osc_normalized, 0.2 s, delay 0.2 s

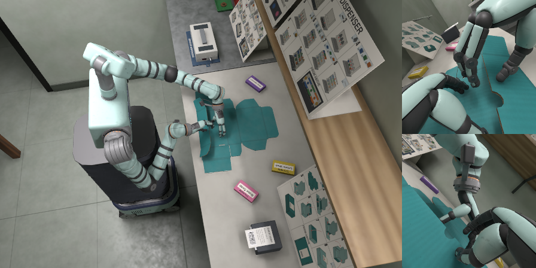R 464 -37 52, 56 9 -82, 82 12 57, 25, tips 12 23 103, 18 60 106, 4 61 105. L 512 -26 15, -22 -11 -97, -32 95 -3, 81, tips 13 11 103, 18 -89 104, 3 -92 105. Base. Camera 359 -894 1526, 4 49 -87, 99 -15 -4

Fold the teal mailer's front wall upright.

[0.003, -0.001, -0.002, 0.000, 0.000, 0.000, -0.13, 0.008, -0.042, -0.005, 0.000, 0.000, 0.000, 0.000, 0.000, 0.000, 0.000, 0.000, 0.000, 0.000, 0.000, 0.000, -0.81, 0.000, 0.000, 0.000, 0.000, 0.000, 0.000, 0.005, 0.022, 0.003, 0.000, 0.000, 0.000]
